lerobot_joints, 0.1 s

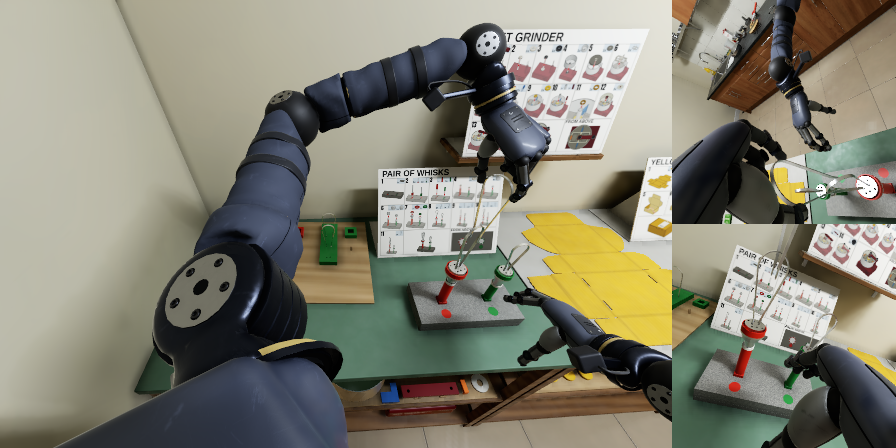R joints 61 21 -74 94 -117 43 -159, 522 111 189, -8 36 -93, 62 75 23, 96, tips 15 -12 123, 21 106 124, 4 106 125, -13 107 122, -28 104 102. L joints 108 61 -89 88 126 -79 -67, 537 274 423, 25 -1 -97, 4 100 0, 36, tips 15 -11 125, 15 -79 125, 6 -45 63, -10 -43 56, -22 -42 51. Torso joints 742. Base. Head 61 42. Camera 90 74 680, 36 65 -67, 88 -48 0
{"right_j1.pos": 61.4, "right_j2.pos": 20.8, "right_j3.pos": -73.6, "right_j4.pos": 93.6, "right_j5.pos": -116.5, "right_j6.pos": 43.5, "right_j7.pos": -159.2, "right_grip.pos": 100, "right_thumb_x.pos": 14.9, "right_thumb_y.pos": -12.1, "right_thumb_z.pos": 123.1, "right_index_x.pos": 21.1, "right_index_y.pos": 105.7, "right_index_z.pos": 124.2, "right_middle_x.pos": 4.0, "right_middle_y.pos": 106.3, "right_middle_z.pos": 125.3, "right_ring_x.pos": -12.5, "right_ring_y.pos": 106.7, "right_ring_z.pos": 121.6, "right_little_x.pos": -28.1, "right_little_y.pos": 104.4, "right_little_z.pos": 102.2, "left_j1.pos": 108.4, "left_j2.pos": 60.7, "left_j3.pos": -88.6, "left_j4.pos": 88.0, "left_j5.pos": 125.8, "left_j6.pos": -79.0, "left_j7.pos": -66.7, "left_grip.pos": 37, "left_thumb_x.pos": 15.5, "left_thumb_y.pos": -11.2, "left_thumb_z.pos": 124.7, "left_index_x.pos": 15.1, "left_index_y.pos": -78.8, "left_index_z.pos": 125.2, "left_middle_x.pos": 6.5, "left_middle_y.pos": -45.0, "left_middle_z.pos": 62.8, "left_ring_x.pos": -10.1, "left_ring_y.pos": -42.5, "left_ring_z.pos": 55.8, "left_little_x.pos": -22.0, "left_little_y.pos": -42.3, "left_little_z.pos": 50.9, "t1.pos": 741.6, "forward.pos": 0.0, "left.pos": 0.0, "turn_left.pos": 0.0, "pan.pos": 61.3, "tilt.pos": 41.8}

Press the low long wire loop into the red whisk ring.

{"right_j1.pos": 61.4, "right_j2.pos": 20.9, "right_j3.pos": -73.6, "right_j4.pos": 93.6, "right_j5.pos": -116.4, "right_j6.pos": 43.5, "right_j7.pos": -159.3, "right_grip.pos": 100, "right_thumb_x.pos": 14.9, "right_thumb_y.pos": -12.0, "right_thumb_z.pos": 123.1, "right_index_x.pos": 21.1, "right_index_y.pos": 105.6, "right_index_z.pos": 124.3, "right_middle_x.pos": 3.9, "right_middle_y.pos": 106.3, "right_middle_z.pos": 125.3, "right_ring_x.pos": -12.6, "right_ring_y.pos": 106.7, "right_ring_z.pos": 121.6, "right_little_x.pos": -28.2, "right_little_y.pos": 104.3, "right_little_z.pos": 102.2, "left_j1.pos": 103.8, "left_j2.pos": 63.2, "left_j3.pos": -90.8, "left_j4.pos": 92.1, "left_j5.pos": 124.2, "left_j6.pos": -72.7, "left_j7.pos": -69.3, "left_grip.pos": 21, "left_thumb_x.pos": 15.9, "left_thumb_y.pos": -23.5, "left_thumb_z.pos": 123.7, "left_index_x.pos": 16.2, "left_index_y.pos": -67.2, "left_index_z.pos": 123.6, "left_middle_x.pos": 6.5, "left_middle_y.pos": -44.5, "left_middle_z.pos": 63.5, "left_ring_x.pos": -10.2, "left_ring_y.pos": -42.8, "left_ring_z.pos": 55.7, "left_little_x.pos": -21.5, "left_little_y.pos": -41.9, "left_little_z.pos": 51.2, "t1.pos": 741.0, "forward.pos": 0.0, "left.pos": 0.0, "turn_left.pos": 0.0, "pan.pos": 61.2, "tilt.pos": 41.8}
